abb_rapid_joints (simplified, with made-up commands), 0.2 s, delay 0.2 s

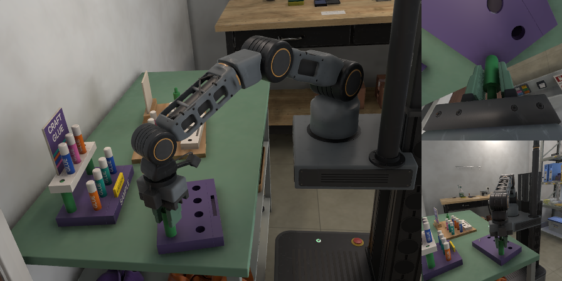R joints -49 57 53 0 70 161, 461 460 83, 0 0 -100, -93 37 0, 25. Torso joints 465. Base. Camera 197 1151 678, 18 -85 -49, -98 -15 -10
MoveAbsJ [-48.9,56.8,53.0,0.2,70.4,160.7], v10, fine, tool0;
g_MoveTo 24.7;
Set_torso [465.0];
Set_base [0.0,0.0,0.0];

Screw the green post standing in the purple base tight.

MoveAbsJ [-48.9,56.8,52.9,0.2,70.4,160.6], v10, fine, tool0;
g_MoveTo 39.7;
